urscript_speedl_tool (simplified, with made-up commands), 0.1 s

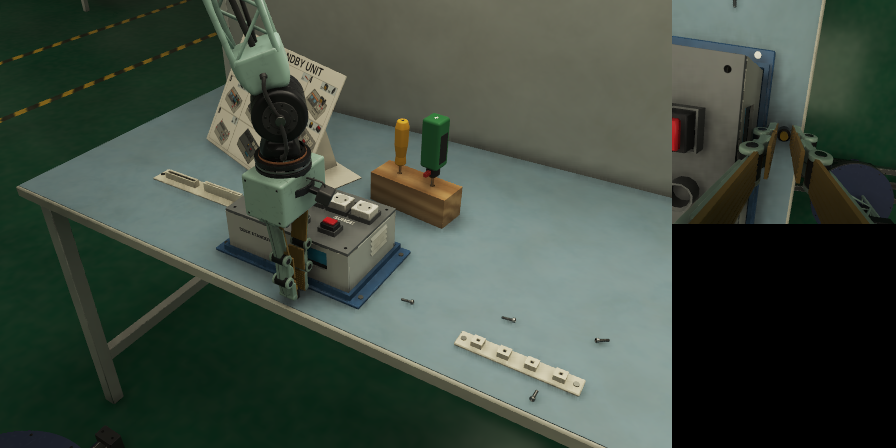R -93 725 882, 0 100 0, -55 0 -83, 21. Base. Camera 759, -1 56 83, 100 2 0

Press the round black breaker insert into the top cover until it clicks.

speedl(in_tool([0.000, 0.000, 0.000, 0.00, 0.00, 0.00]), a=5)
rq_move(255)
set_base([0.000, 0.000, 0.00])
